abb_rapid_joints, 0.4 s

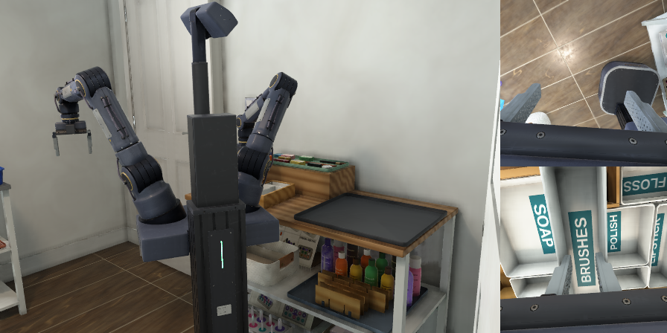R joints 34 20 32 107 -36 60 75, 415 -294 129, -1 0 -100, -85 -53 1, 30. L joints 19 9 -3 82 -18 82 -20, 400 437 275, 0 0 -100, 0 -100 0, 110. Torso joints 484. Base. Camera -1397 293 552, 93 -31 -21, -32 -95 -2
T_ROB_R: MoveAbsJ [33.5,20.1,32.1,107.5,-36.3,59.9,75.0], vmax, fine, tool0;
T_ROB_R: g_MoveTo 30.0;
T_ROB_L: MoveAbsJ [18.6,8.7,-2.9,82.4,-18.3,81.8,-20.0], vmax, fine, tool0;
T_ROB_L: g_MoveTo 110.0;
Set_torso [483.8];
Set_base [0.0,0.0,0.0];

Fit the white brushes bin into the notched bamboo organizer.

T_ROB_R: MoveAbsJ [19.0,35.5,32.0,87.0,-40.5,70.5,82.8], vmax, fine, tool0;
T_ROB_R: g_MoveTo 38.0;
T_ROB_L: MoveAbsJ [18.6,8.6,-2.9,82.4,-18.3,81.8,-20.0], vmax, fine, tool0;
